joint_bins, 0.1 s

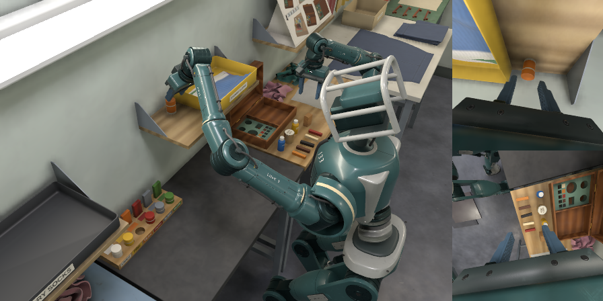R joints 134 69 -93 117 -57 116 -35, 311 -304 1081, 0 -1 -100, 100 -1 0, 58. L joints 124 22 -84 57 93 -91 25, 605 148 1223, 56 -12 -82, 21 98 0, 44. Torso joints 286. Base. Camera -134 1045 1958, 40 -65 -65, -85 -52 0

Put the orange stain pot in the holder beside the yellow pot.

128 128 128 128 128 128 128 135 127 128 128 128 127 129 128 102 128 128 128 128
